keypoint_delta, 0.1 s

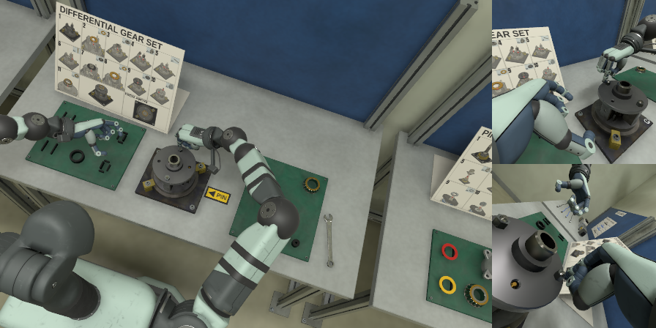R -57 1041 558, -32 94 13, -87 -34 36, 0, tips 18 37 67, 15 42 105, 5 37 62, -8 34 55. L -241 995 521, 66 66 -35, -47 0 -88, 39, tips 12 -4 97, 13 -75 98, 6 -36 62, -8 -34 55. Base. Camera 2039, 12 89 43, 99 -13 0

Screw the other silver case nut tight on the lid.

R509502495t501501500i500499499m500500500r500500500 L503500500497500497501501505t501500501i500500500m500500500r500500500 B500500499
